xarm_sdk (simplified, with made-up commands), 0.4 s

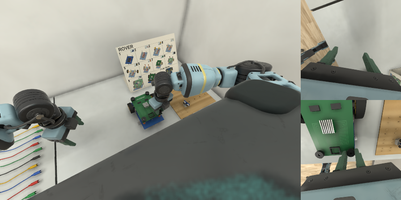R 397 -224 845, 0 0 -100, 16 -99 0, 24. L 432 163 911, 1 0 -100, 88 -47 1, 78. Base. Camera 142 -34 1371, 52 -27 -81, -46 -89 0
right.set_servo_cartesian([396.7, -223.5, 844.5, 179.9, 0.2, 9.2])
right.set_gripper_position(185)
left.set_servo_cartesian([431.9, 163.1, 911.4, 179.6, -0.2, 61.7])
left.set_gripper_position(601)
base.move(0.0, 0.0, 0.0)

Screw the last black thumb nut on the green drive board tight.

right.set_servo_cartesian([397.1, -224.9, 843.5, 180.0, -0.2, -43.6])
right.set_gripper_position(2)
left.set_servo_cartesian([432.1, 162.9, 911.2, 179.6, -0.2, 61.7])
base.move(0.0, 0.1, 0.0)
